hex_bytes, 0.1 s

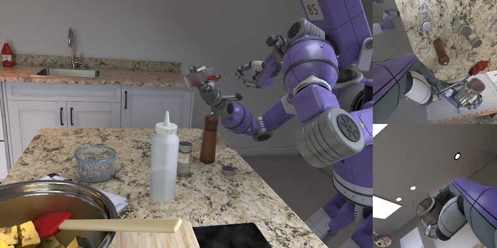R 52 147 987, -34 -25 -91, -54 -74 41, 39, tips 15 19 124, 24 73 125, 7 74 125, -10 43 56. L 175 112 916, -61 6 79, -13 -99 -3, 0, tips 15 -41 124, 24 -53 125, 6 -53 125, -10 -43 56. Camera 1353, 2 30 95, 100 -8 0

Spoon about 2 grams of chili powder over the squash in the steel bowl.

8217FD7E68187D0853C028008008008008008008008008008008008008D781078E7CE8787EBFFF800800800800800800800800800800800800
